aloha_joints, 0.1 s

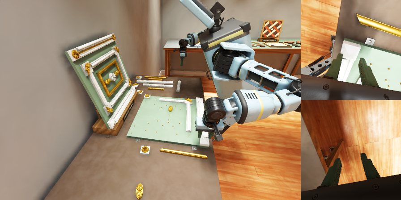R joints 86 102 -74 132 85 -76 30, 299 -452 98, 1 0 -100, 3 -100 0, 44. L joints 121 134 -108 127 -88 82 -94, 153 522 71, 1 -23 -97, 100 5 0, 37. Torso joints 422. Base. Camera 285 1068 623, 20 -82 -54, -98 -21 -5
[2.112, 2.335, -1.885, 2.217, -1.542, 1.439, -1.643, 0.34, 1.493, 1.775, -1.297, 2.306, 1.489, -1.326, 0.527, 0.40, 0.422, 0.000, 0.000, 0.000]

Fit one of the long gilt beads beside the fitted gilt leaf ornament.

[2.123, 2.322, -1.857, 2.209, -1.545, 1.438, -1.468, 0.29, 1.491, 1.773, -1.299, 2.304, 1.486, -1.325, 0.528, 0.40, 0.422, 0.000, 0.000, 0.000]
